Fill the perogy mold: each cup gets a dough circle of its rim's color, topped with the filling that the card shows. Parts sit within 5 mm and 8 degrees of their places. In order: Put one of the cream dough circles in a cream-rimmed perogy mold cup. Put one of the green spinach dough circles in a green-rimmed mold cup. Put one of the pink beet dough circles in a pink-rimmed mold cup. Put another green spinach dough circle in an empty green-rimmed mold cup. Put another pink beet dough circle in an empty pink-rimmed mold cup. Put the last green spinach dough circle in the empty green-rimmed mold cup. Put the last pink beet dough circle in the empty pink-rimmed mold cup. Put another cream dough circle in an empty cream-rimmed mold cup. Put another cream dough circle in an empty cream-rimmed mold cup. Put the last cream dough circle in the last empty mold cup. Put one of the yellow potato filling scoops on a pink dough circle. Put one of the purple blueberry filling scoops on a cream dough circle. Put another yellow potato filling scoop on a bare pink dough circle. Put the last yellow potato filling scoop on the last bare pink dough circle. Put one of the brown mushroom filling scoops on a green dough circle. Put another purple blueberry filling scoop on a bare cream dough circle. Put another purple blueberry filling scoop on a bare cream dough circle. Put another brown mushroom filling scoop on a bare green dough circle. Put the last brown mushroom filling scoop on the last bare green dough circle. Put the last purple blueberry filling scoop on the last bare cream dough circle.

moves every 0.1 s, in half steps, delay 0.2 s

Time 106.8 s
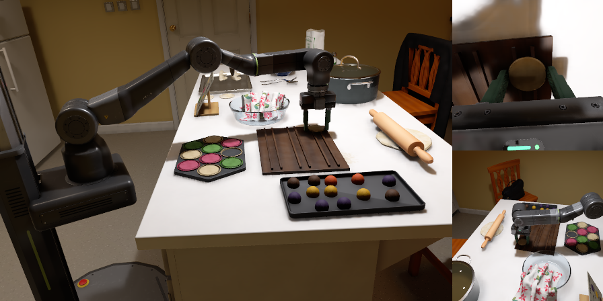C524 R571618544500600500600500497057e479546538

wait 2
R497498500500500500497
R497498500500500500509
R497498500499500498497
hold
R497498500500500500500
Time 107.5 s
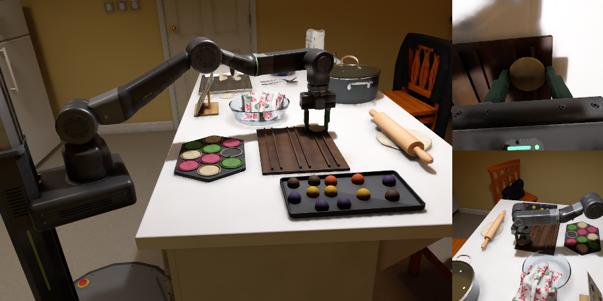C524 R571618544500600500600500497054e479545538

R498498501500500500496
R498498501500500500497
hold
R497498500500500500497
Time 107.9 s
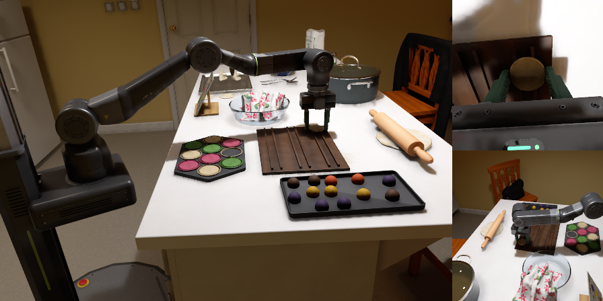C524 R571618544500600500600500497052e479546538

hold
hold
hold
hold
hold
